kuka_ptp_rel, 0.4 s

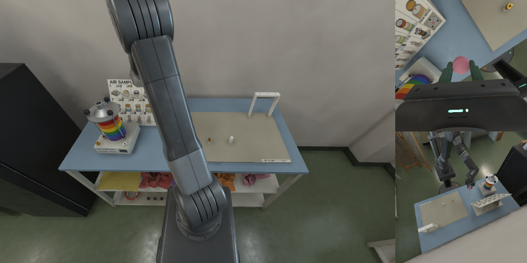R joints -30 39 87 0 54 65, 520 187 1005, 0 0 -100, -57 -82 0, 40. Torso joints 533. Base. Head 1 49. Camera -91 3 1571, 65 1 -76, 2 -100 0

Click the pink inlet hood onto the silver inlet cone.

PTP_REL {A1 -8.01, A2 1.23, A3 -9.21, A4 -0.02, A5 7.96, A6 8.04}
GRIP(31.6)
